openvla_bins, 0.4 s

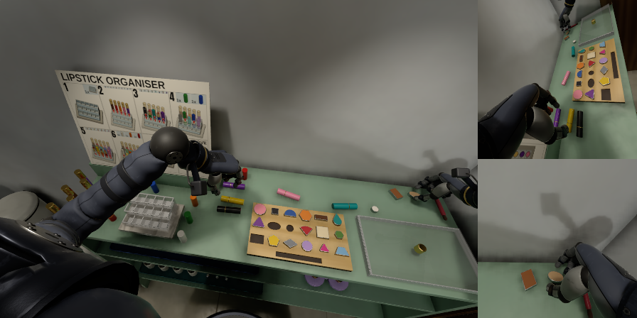R 589 108 715, -35 45 82, 53 -64 57, 21, tips 15 21 124, 16 72 125, 6 43 74, -10 40 66, -21 39 60. L -33 77 591, 0 66 75, -89 33 -30, 24, tips 15 -20 124, 15 -74 125, 6 -44 74, -10 -40 66, -22 -39 59. Base. Camera 642, 0 -66 -75

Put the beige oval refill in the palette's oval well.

132 129 131 129 129 132 55 128 128 128 128 128 128 128 128 128 128 128 128 128 128 128 128 128 128 128 128 128 64 128 128 128 128 128 128 128 128 128 128 128 128 128 128 128 128 128 128
